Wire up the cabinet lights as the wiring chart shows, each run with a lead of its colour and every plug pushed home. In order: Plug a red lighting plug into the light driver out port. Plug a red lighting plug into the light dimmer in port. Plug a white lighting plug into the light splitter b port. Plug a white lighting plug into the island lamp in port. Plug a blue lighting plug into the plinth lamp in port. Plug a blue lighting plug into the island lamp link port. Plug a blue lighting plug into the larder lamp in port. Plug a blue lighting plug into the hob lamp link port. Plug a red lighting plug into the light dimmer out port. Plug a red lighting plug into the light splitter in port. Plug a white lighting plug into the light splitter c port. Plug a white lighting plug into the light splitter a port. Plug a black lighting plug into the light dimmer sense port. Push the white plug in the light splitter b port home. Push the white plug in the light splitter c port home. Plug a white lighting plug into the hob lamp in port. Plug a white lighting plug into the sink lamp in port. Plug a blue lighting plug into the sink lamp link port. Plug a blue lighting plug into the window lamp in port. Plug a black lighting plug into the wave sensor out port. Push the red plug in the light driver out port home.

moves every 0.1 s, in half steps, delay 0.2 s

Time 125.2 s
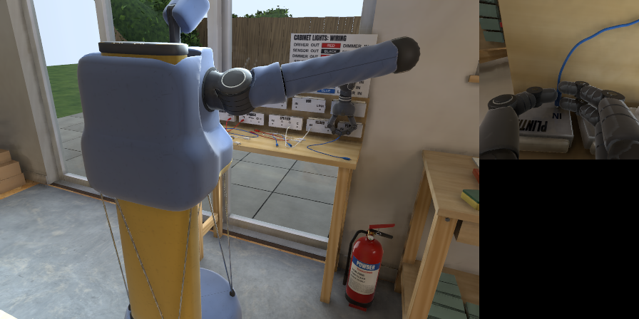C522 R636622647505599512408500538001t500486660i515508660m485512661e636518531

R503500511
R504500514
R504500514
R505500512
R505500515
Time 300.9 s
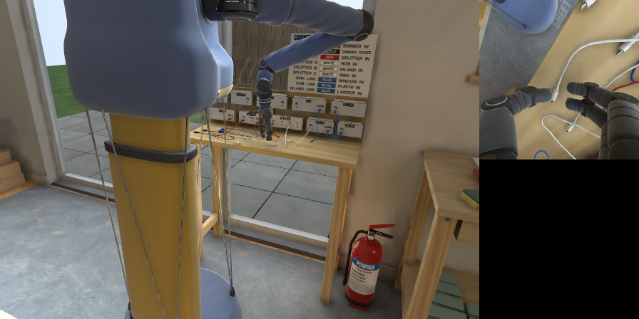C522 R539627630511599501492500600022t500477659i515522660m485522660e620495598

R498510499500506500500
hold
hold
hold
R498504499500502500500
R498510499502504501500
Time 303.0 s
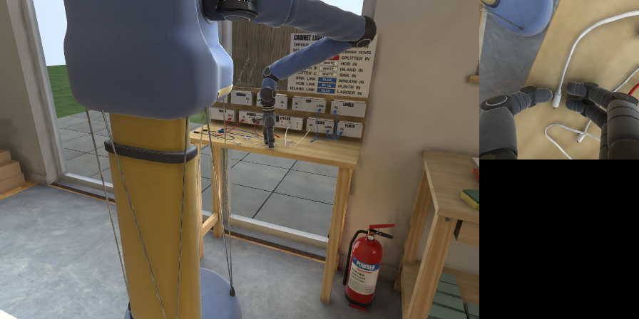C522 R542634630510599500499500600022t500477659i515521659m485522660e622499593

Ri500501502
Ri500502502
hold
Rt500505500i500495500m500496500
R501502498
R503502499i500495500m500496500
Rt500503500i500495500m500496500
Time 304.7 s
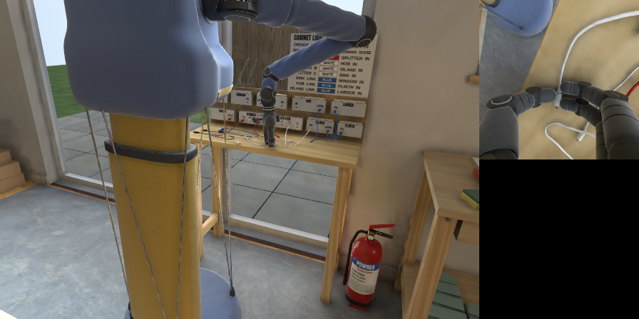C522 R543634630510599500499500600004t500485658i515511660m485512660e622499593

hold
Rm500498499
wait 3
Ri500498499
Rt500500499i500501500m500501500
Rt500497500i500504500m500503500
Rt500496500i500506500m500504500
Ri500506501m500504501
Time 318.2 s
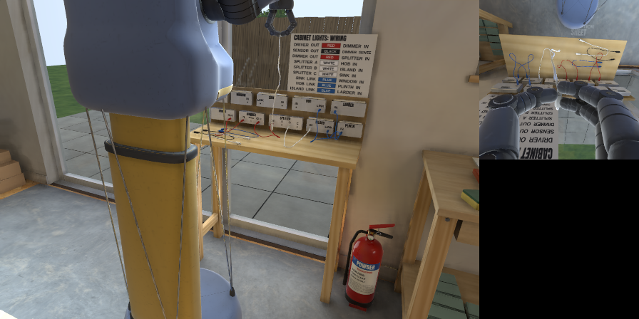C522 R548504645503599512410498543000t500486659i515506660m485512661e619409557

hold
hold
hold
hold
hold
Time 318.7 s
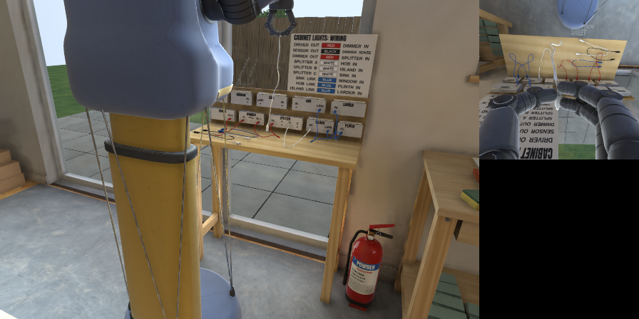C522 R548504645503599512410498543000t500486659i515505660m485512661e619409557

hold
hold
hold
hold
hold
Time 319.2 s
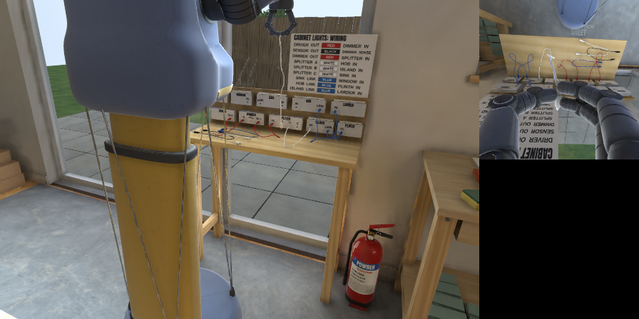C522 R548504645503599512410498543000t500486659i515505660m485512661e619409557

hold
hold
hold
hold
hold
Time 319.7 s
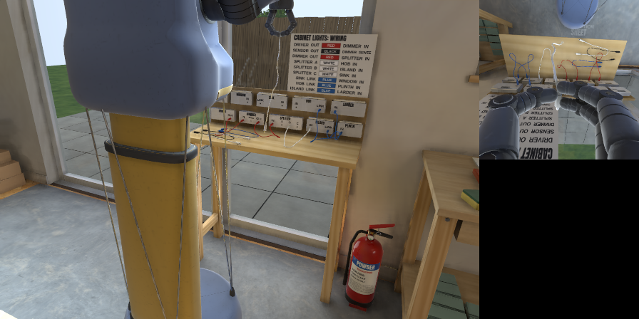C522 R548504645503599512410498543000t500486659i515505660m485512661e619409557

hold
hold
hold
hold
hold
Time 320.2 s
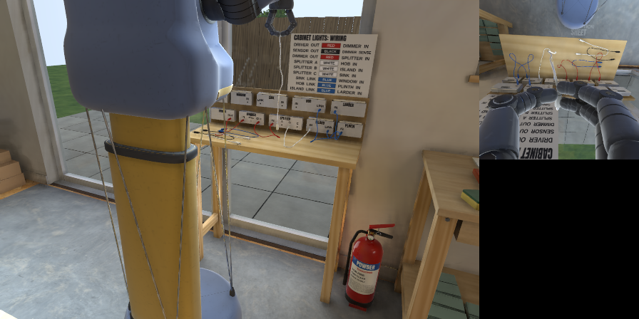C522 R548504645503599512410498543000t500486659i515505660m485512661e619409557

hold
hold
hold
hold
hold
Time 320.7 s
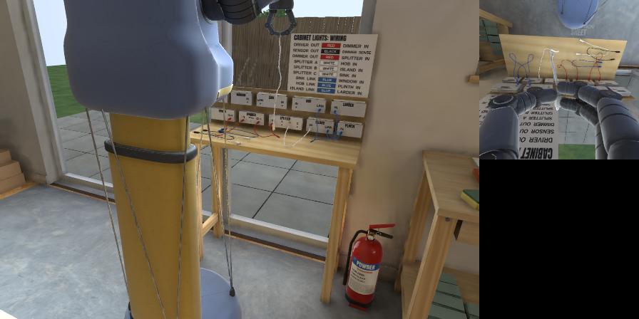C522 R548504645503599512410498543000t500486659i515505660m485512661e619409557

hold
hold
hold
hold
hold
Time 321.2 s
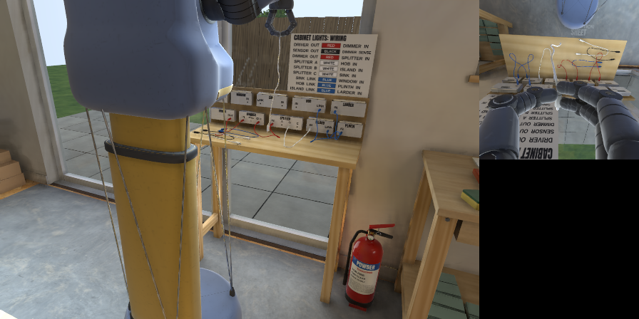C522 R548504645503599512410498543000t500486659i515505659m485512661e619409557

hold
hold
hold
hold
hold
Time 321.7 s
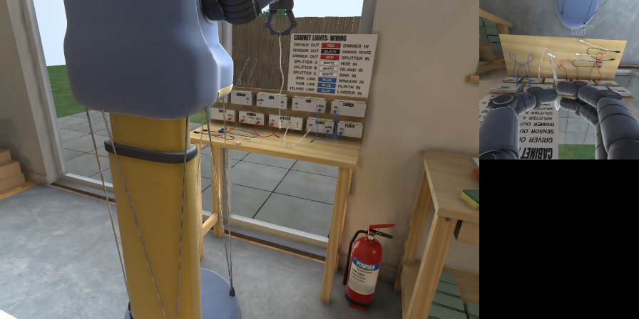C522 R548504645503599512410498543000t500486659i515505659m485512661e619409557

hold
hold
hold
hold
hold
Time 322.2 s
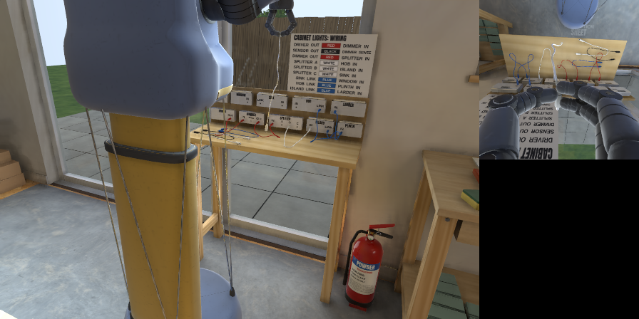C522 R548504645503599512410498543000t500486659i515504659m485512661e619409557

hold
hold
hold
hold
hold
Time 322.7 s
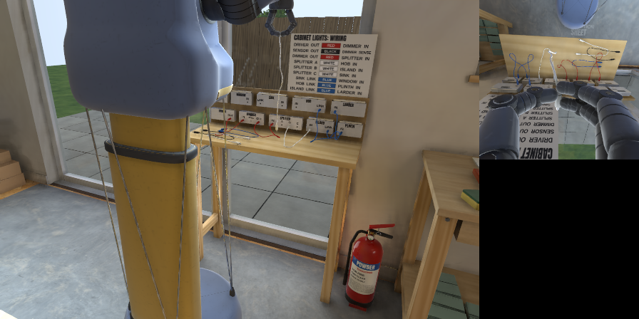C522 R548504645503599512410498543000t500486659i515504659m485512661e619409557

hold
hold
hold
hold
hold
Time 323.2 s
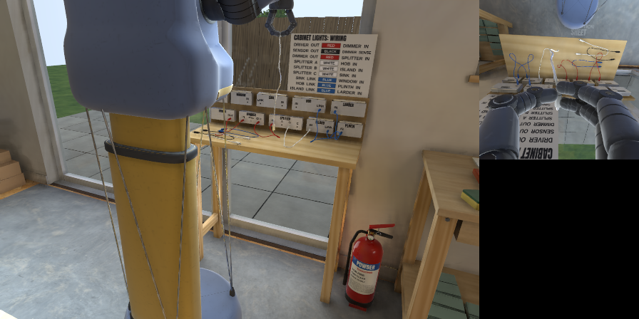C522 R548504645503599512410498543000t500486659i515504659m485512661e619409557

hold
hold
hold
hold
hold
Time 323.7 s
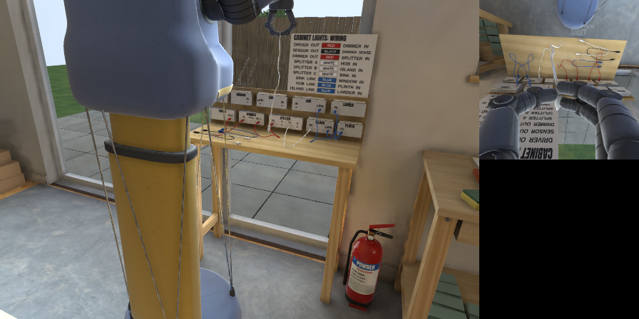C522 R548504645503599512410498543000t500486659i515504659m485512661e619409557

hold
hold
hold
hold
hold
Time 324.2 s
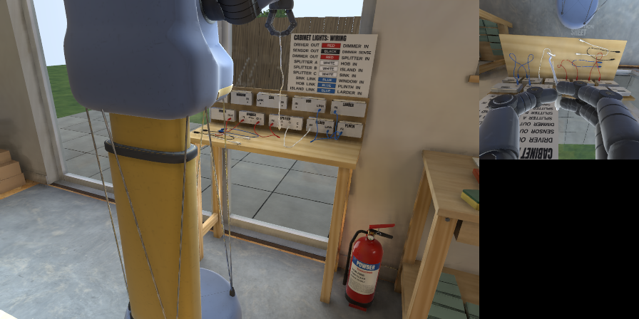C522 R548504645503599512410498543000t500486659i515504659m485512661e619409557

hold
hold
hold
hold
hold
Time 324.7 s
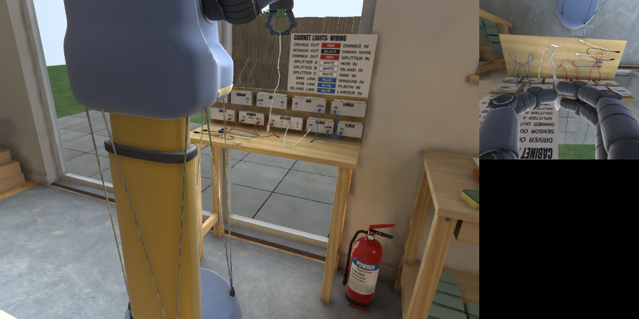C522 R548504645503599512410498543000t500486659i515504659m485512661e619409557

hold
hold
hold
hold
hold
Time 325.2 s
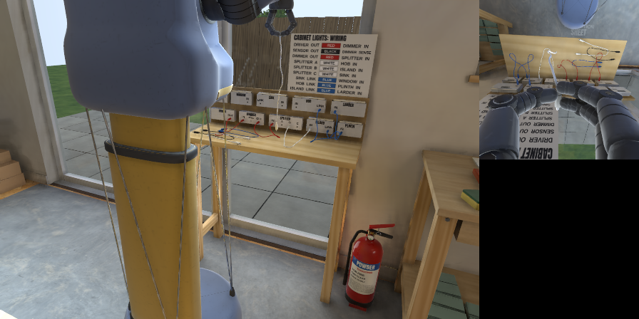C522 R548504645503599512410498543000t500486659i515504659m485512661e619409557

hold
hold
hold
hold
hold
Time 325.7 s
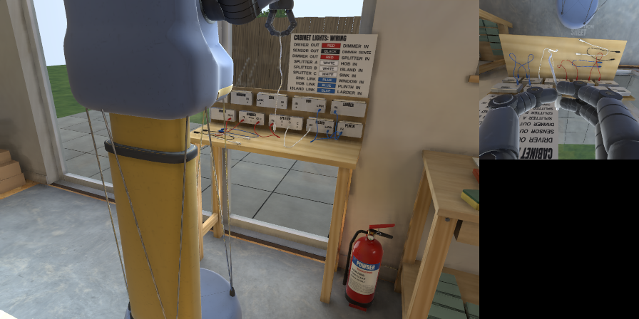C522 R548504645503599512410498543000t500486659i515504659m485512661e619409557

hold
hold
hold
hold
hold
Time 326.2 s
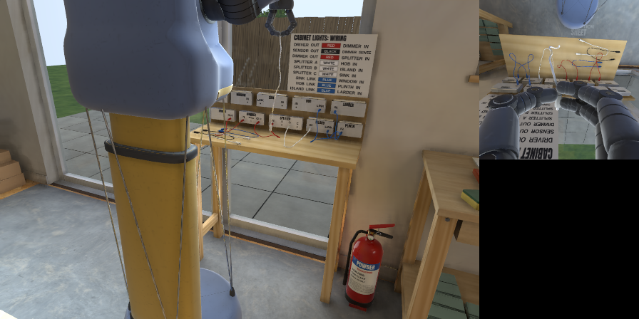C522 R548504645503599512410498543000t500486659i515504659m485512661e619409557

hold
hold
hold
hold
hold
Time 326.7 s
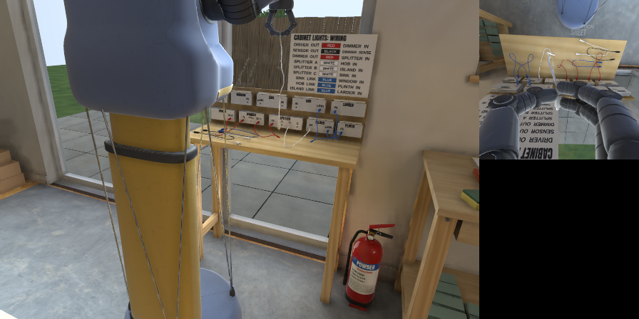C522 R548504645503599512410498543000t500486659i515504659m485512661e619409557

hold
hold
hold
hold
hold
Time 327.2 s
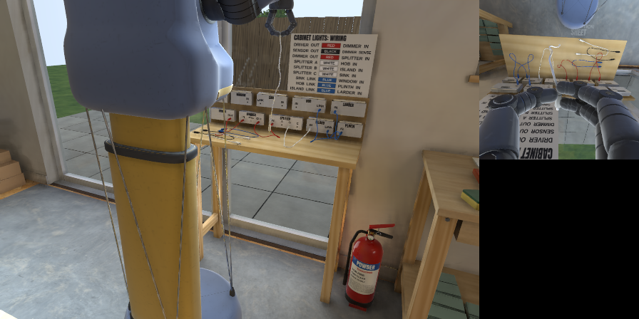C522 R548504645503599512410498543000t500486659i515504659m485512661e619409557

hold
hold
hold
hold
hold
